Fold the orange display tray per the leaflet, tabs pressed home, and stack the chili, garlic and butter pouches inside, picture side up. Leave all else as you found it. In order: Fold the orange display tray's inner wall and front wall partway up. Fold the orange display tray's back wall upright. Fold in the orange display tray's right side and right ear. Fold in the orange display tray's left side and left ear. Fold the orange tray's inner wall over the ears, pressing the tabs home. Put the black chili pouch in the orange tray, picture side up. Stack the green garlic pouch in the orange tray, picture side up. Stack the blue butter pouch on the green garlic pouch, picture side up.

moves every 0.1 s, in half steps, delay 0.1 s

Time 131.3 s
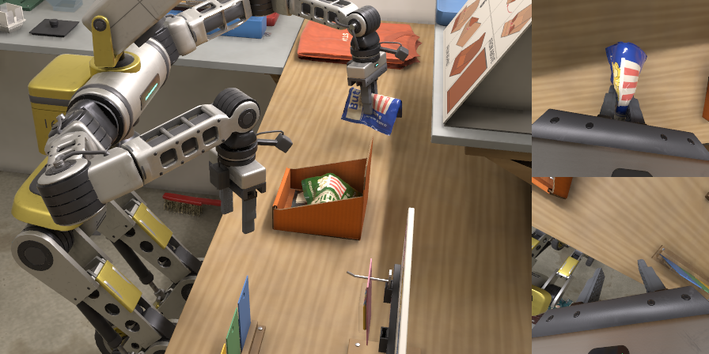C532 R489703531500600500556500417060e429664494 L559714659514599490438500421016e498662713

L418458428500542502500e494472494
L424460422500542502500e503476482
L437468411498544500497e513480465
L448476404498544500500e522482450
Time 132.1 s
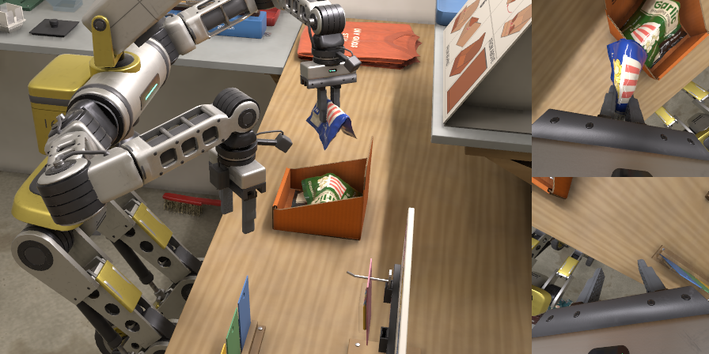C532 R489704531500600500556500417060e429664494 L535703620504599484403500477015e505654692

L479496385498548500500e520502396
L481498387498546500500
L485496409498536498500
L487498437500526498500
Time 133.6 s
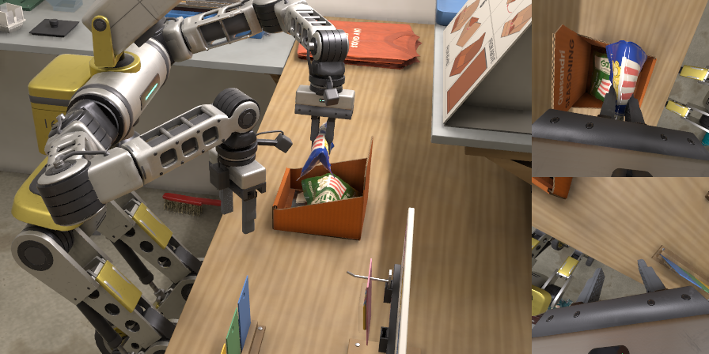C532 R489703531500600500556500417060e429664494 L530705589496599484402500521015e508657666

L518574503
L512568501498500500514
L506548502
L502526500500500498522
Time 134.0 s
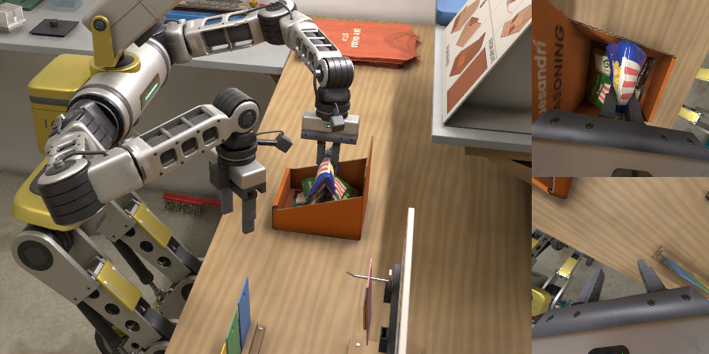C532 R489703531500600500556500417060e429664494 L533719590496598483402499520029e510664667

L500512500
L498508500500500500510
L500504502
L500504500
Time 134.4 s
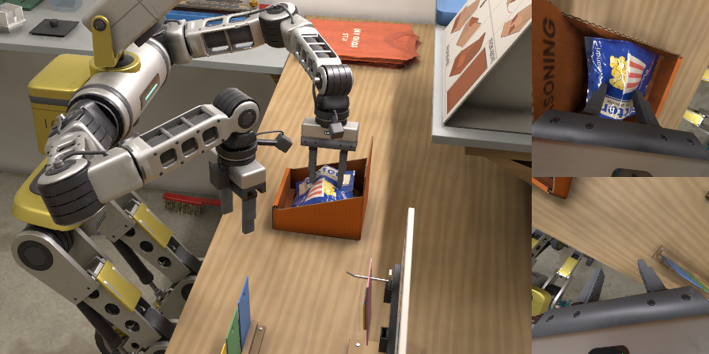C532 R489703531500600500556500417060e429664494 L533721590496598483402500520047e510665667

L500502500
hold
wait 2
L502486500500500500513
L500468500500500500529
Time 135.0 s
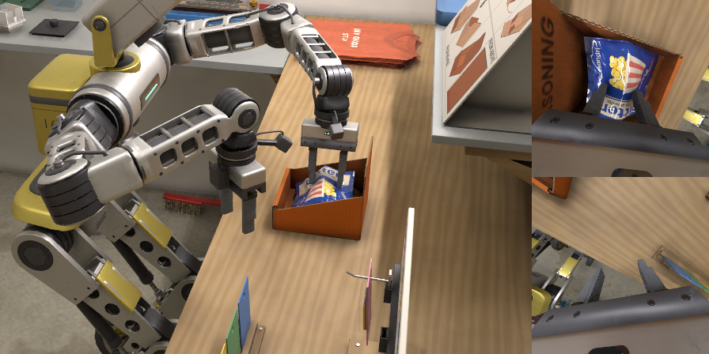C532 R489703531500600500556500417060e429664494 L533721590496599483402500520047e510665667

L490452501
L483448507500498500500
L490466527502494500500
L504488550502490502500
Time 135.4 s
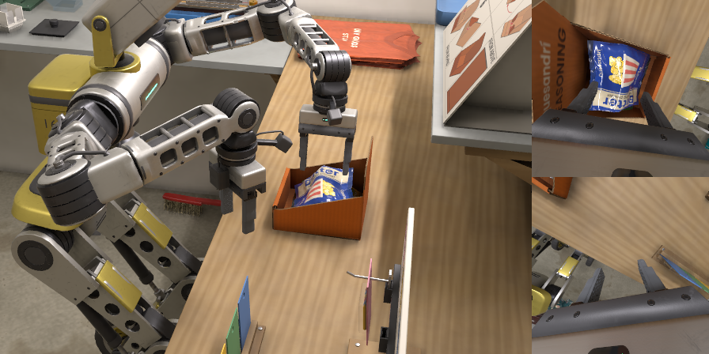C532 R489703531500600500556500417060e429664494 L531711591497599483402500519076e509660670

L514500579504486502500e495488569
L516500603504480502500
L515498611506478502500
L511498612506478502500
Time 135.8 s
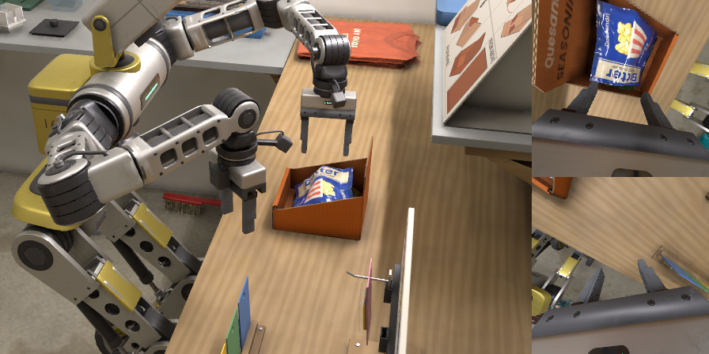C532 R489703531500600500556500417060e429664494 L533710609498599485400499507076e507658687

L498496606506476502500
L486492603506472502493
L468488599510462501500
L453484594512454503494e454482574
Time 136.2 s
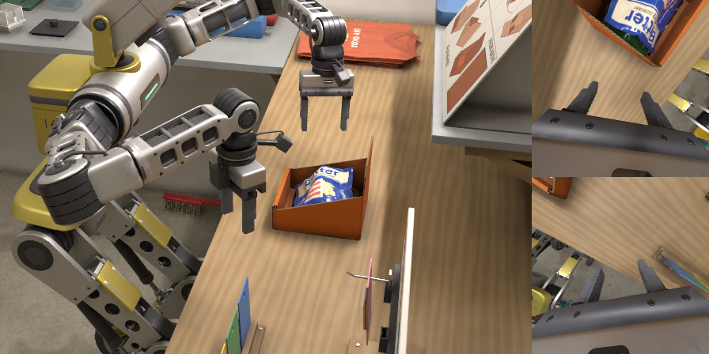C532 R489703531500600500556500417060e429664494 L532709633500599490401498486069e500658706

L439478589512452503500
L432476582512454503497
L441482567510462503500
L458488547506472504500
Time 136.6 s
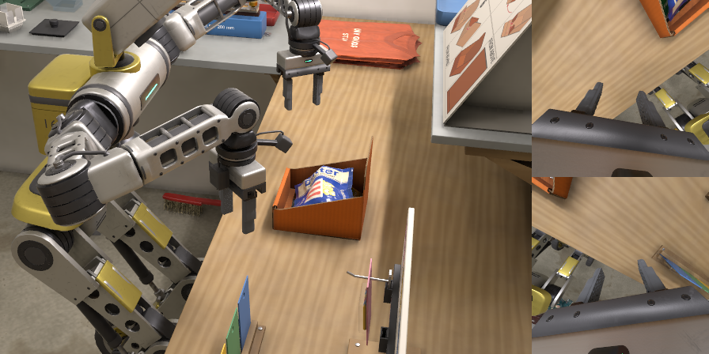C532 R489703531500600500556500417060e429664494 L519705651501600498412500453060e490656720

L478494524504484502500
L492496507
hold
hold
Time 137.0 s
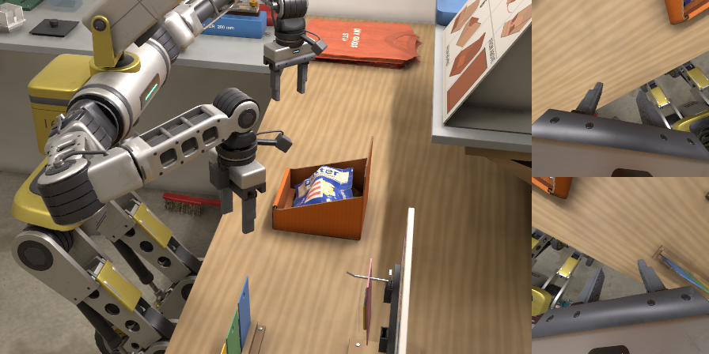C532 R489703531500600500556500417060e429664494 L515703656500600500417500445060e488656723

hold
hold
hold
hold
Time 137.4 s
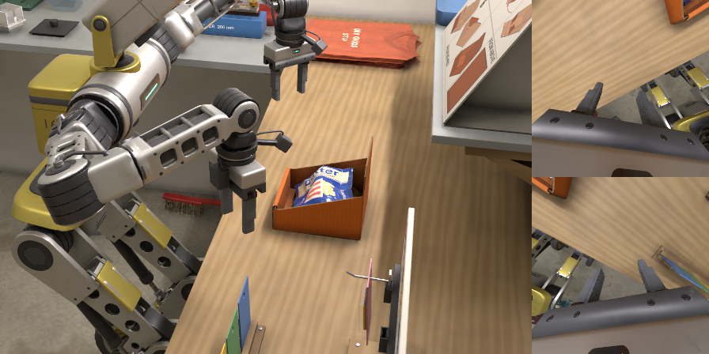C532 R489703531500600500556500417060e429664494 L515703656500600500417500445060e488656723

hold
hold
hold
hold
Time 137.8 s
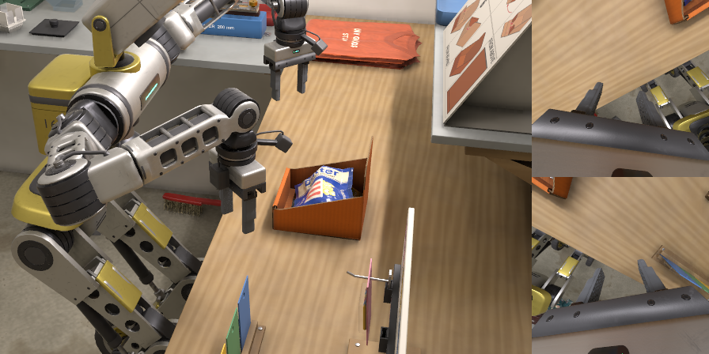C532 R489703531500600500556500417060e429664494 L515703656500600500417500445060e488656723

done
